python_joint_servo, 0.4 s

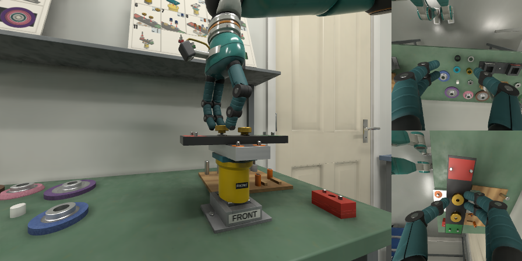R joints 138 74 -90 120 118 -85 69, 400 -151 177, 0 1 -100, 100 6 0, 27, tips 0 -22 145, 12 21 147, -12 22 147. L joints 144 90 -82 131 129 -95 -19, 320 210 234, 0 -1 -100, 4 100 -1, 64, tips 0 41 145, 12 -40 147, -12 -40 147. Torso joints 409. Base. Head -18 0. Camera 185 -28 160, 95 -31 0, -31 -95 0
right.servo_j([2.407, 1.290, -1.571, 2.101, 2.058, -1.491, 1.213])
right.gripper.move(0.027)
right.move_thumb(0.000, -0.022, 0.145)
right.move_index(0.012, 0.021, 0.147)
right.move_middle(-0.012, 0.022, 0.147)
left.servo_j([2.511, 1.569, -1.428, 2.287, 2.247, -1.666, -0.332])
left.gripper.move(0.064)
left.move_thumb(0.000, 0.041, 0.145)
left.move_index(0.012, -0.040, 0.147)
left.move_middle(-0.012, -0.040, 0.147)
torso.move(0.409)
base.move(0.000, 0.000, 0.000)
head.move(-0.315, 0.001)

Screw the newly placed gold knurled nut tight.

right.servo_j([2.326, 1.291, -1.468, 2.098, 2.035, -1.543, 0.378])
right.gripper.move(0.028)
right.move_thumb(0.000, -0.023, 0.145)
right.move_index(0.012, 0.022, 0.147)
right.move_middle(-0.012, 0.021, 0.146)
left.servo_j([2.513, 1.569, -1.426, 2.286, 2.249, -1.668, -0.331])
left.move_index(0.012, -0.039, 0.147)
left.move_middle(-0.012, -0.039, 0.147)
head.move(-0.313, 0.001)
